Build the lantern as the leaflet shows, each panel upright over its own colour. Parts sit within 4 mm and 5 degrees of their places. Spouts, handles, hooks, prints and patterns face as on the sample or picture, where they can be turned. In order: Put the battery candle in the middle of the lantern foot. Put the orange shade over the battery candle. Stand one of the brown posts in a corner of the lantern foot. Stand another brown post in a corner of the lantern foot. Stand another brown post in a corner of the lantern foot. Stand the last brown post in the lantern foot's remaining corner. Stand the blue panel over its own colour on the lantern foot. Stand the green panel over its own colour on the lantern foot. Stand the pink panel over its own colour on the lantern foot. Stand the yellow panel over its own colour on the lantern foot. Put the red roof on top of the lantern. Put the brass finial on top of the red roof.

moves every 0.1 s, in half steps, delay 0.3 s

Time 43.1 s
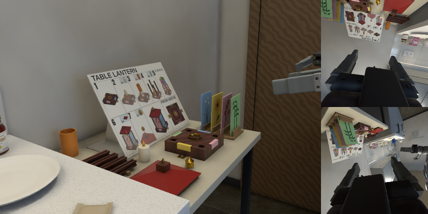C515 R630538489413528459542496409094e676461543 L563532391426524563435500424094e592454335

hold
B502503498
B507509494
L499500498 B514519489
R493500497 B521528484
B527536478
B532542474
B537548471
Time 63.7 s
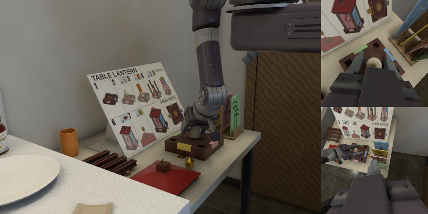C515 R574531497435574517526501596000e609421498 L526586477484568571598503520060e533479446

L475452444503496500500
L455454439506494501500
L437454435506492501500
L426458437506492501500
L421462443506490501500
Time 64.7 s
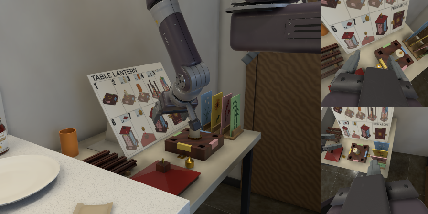C515 R574531496435574517526501597000e610421498 L498566451475564573595502531082e497464417

L394498484506490501500
L394502492504490502500
L394506499504490502500
L396510509504490502500
L397514517504490502500
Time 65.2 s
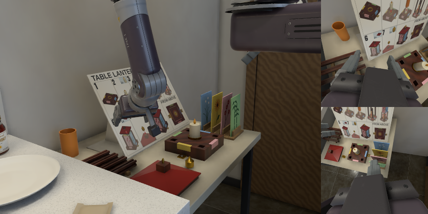C515 R574531496435574517526500596000e610421498 L469566446469560574593501538082e486464403

L398516523504490502500
L398516523504490502500
L400514521504492502500
L411514519504492502500
L433510516504492502500
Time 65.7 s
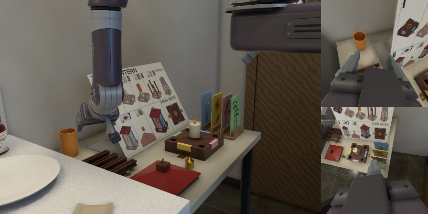C515 R574531496435574517526500596000e609421498 L440570450462556573589501545082e480472403

L459504512
L483500507
hold
hold
hold
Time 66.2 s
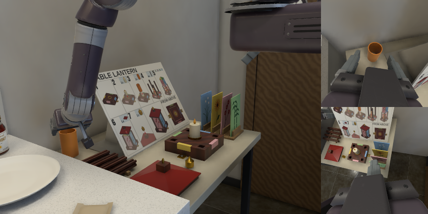C515 R574531496435574517526500596000e610421498 L424573454458554573587500549082e478480404

hold
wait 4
L500504507
L495514518
L487528531
L483536542500500500500
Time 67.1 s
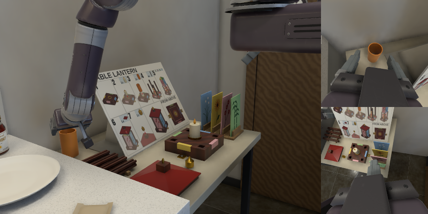C515 R574531496435574517526500596000e610421498 L424573454458554573587500550082e478481405

L483538542
L484532536500500500500
L487524526
L491520519
L495512513
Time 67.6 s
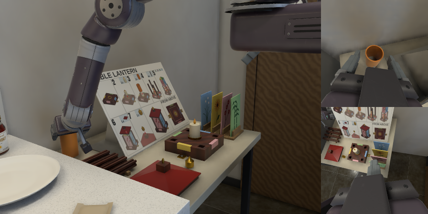C515 R574531497435574517526500596000e610421498 L420582464459554573587500549082e480494410

L496506508
L498502504
hold
hold
L503498498500500500496
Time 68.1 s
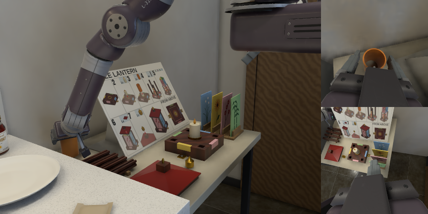C515 R574531496435574517526500596000e610421498 L417586468459554573587500549082e482501411

hold
L502498499500500500496
hold
L503498500500500500496
hold
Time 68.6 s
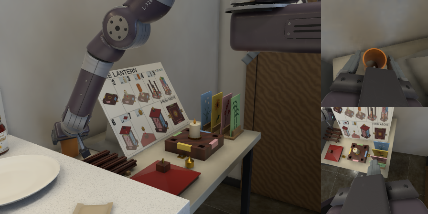C515 R574531496435574517526500596000e610421498 L417586468459554573587500549074e482501411

L502496499500500500496
hold
L502498499500500500496
hold
L503498498500500500496
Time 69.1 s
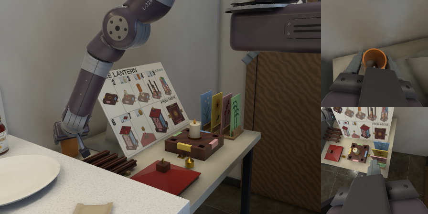C515 R574531496435574517526500596000e610421498 L417586468459554573587500549066e482501411

hold
L502496499500500500496
hold
L503496500500500500496
L503488500
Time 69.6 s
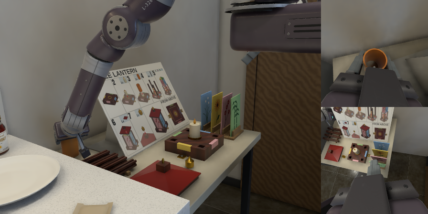C515 R574531496435574517526500596000e610421498 L417586468459555573587500549059e482501411

L503476498
L513460494501502502500
L532450487500506500500
L557448477500512500500
L579452466500516500500
L593456461500518500500
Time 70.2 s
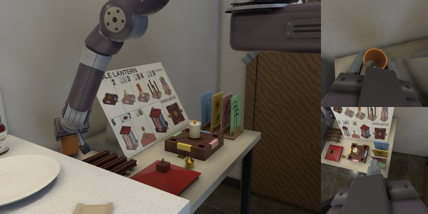C515 R574531496435574517526500596000e610421498 L419581467459554573587500549059e480491411

L599458460502520499500
L602458457502520499500
L602458457502520499500
L600460459502520499500
L603460459503520500500
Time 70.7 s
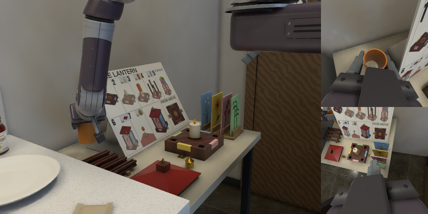C515 R574531496435574517526500596000e610421498 L441569457470555578593500536059e480471405

L601462466503520500500
L602464475502520499500
L602476499502520499500e524476500
L603486525502520499500
L603492545500520500500
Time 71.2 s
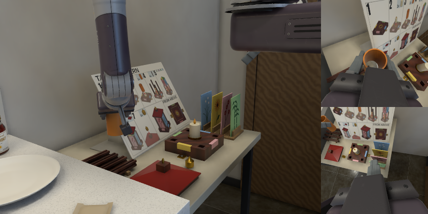C515 R574531496435574517526500596000e609421498 L468560447483555582598500520059e484459398

L601496553500520500500
L601498556500520500500
L602498555500520500500
L602498555500520500500
L600498555502518499500
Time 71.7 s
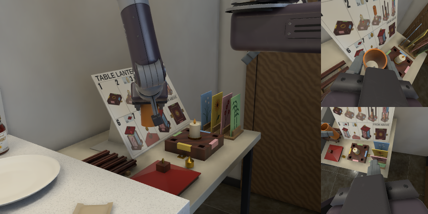C515 R574531497435574517526500596000e609421498 L494557456498555584600500503059e492458411

L597498551502518499500
L589498547500518500500
L567500536500514500500
L543498523
L521498509502504499500
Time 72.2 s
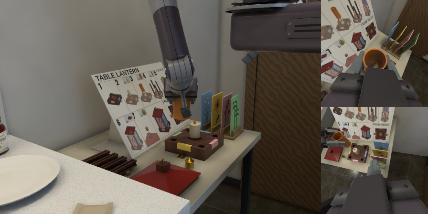C515 R574531497435574517526500596000e609421498 L520557472512555583599500486059e509458432

hold
hold
hold
hold
hold
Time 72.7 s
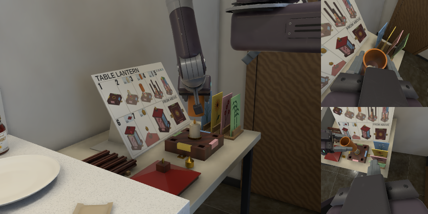C515 R574531497435574517526500596000e609421498 L528557476516554582598500481059e513458436

L500498497
hold
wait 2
L499508496
L498516494
L498524494
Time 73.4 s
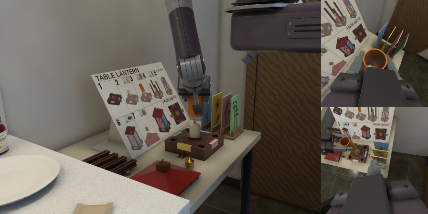C515 R574531497435574517526501596000e609421498 L528557476516554582598500481059e513458436

L498528494
L498526494
L499520496
L500516497
L502518499
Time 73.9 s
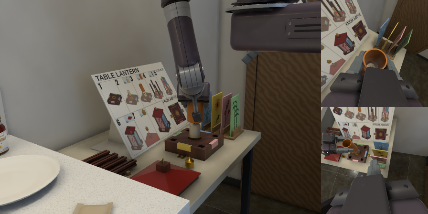C515 R574531497435574517526501596000e609421498 L528564476517554582598499481059e512465435

L500524497
L500530497
L500532497
L500530497
L500526497
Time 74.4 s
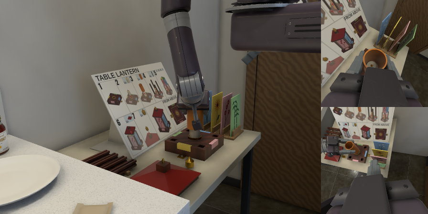C515 R574531497435574517526501596000e609421498 L528570475517554582598499481059e512472435

L502522496
L502516496
L500510497
L502504499500502500500
hold
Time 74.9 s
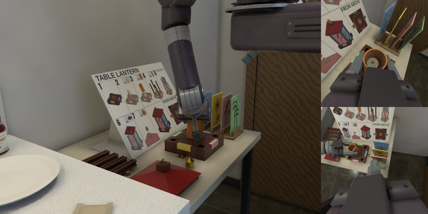C515 R574531497435574517526500596000e610421498 L528577475516554582598500481059e512479435

hold
L500502497498500501523
hold
hold
hold
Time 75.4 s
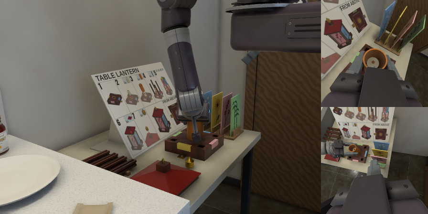C515 R574531497435574517526501596000e609421498 L528578476517554582598500480059e512479435

L500496497
L500488493
L498480487
L497466478
L494452470500500500496
L496444471495504503500
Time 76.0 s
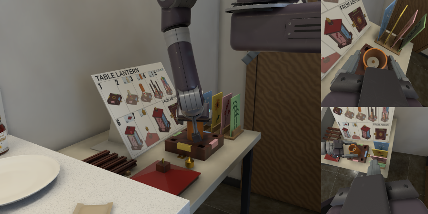C515 R574531497435574517526501596000e610421498 L527577475517555582598500480082e511477435

L496444473488506504496
L491452480479510508496
L482464481472514512496
L471480476468518513496
L458494468468518513496
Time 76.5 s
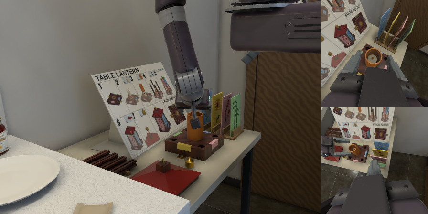C515 R574531496435574517526500596000e609421498 L526564468517561578597501477073e508460431

L447502464466516514496
L442504463467514516496
L442504460465514517496
L445504460465514517496
L443502462465512517496
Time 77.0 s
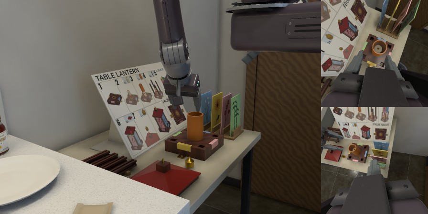C515 R574531497435574517526501596000e609421498 L516561460518582554593504463064e504445428

L443502462467510519496
L441504461465510520496
L441504461465512520496
L445512463465510520496
L449522465465508520496
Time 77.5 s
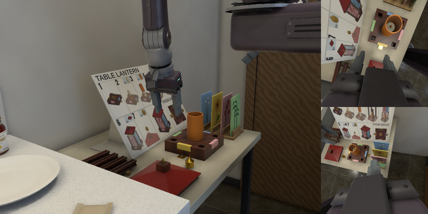C515 R574531497435574517526500596000e610421498 L501563450508596526587505451053e502439430

L454532466466508521496
L456540470465508523496
L459542470465508523496
L460542472466506521496
L459542473467504523496
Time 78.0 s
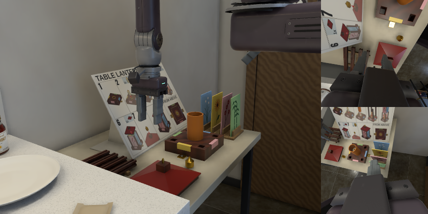C515 R574531497435574517526500596000e610421498 L487568441492600495582503443044e500445436

L463540475469504522496
L475528481477504516496
L484516487485502510496
L493506493493500507496
L498502497498500504496
